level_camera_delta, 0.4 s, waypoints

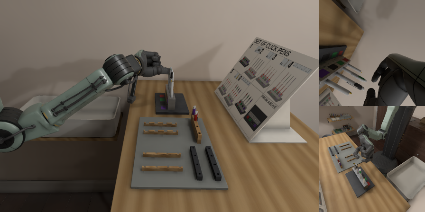R 32 238 827, 87 15 46, -46 -2 89, 9, tips 22 37 129, 23 76 130, 8 53 89, -14 48 79. Camera 1225, 1 43 90, 100 -3 0

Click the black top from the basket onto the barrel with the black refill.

R482466491500500500501t501500500i500499500m500500500r500500500
